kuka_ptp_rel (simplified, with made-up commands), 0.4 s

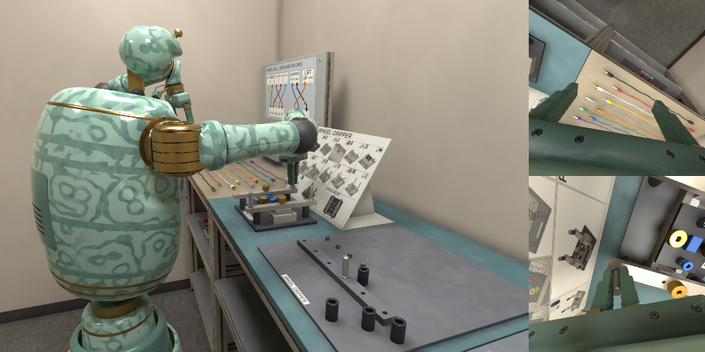R joints 102 12 -87 65 -128 114 95, 599 -69 94, 0 0 -100, -99 -17 0, 11. L joints 155 70 -107 128 157 -123 101, 378 299 273, 21 0 -98, -1 100 0, 110. Torso joints 253. Base. Camera -214 -864 388, 63 74 -24, 76 -65 0

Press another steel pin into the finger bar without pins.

R: PTP_REL {A1 -0.34, A2 -0.05, A3 -0.03, A4 -0.10, A5 -0.08, A6 -0.33, A7 0.10}
R: GRIP(0.0)
L: PTP_REL {A1 -0.05, A2 -0.03, A3 0.00, A4 -0.05, A5 -0.04, A6 0.03, A7 -0.04}
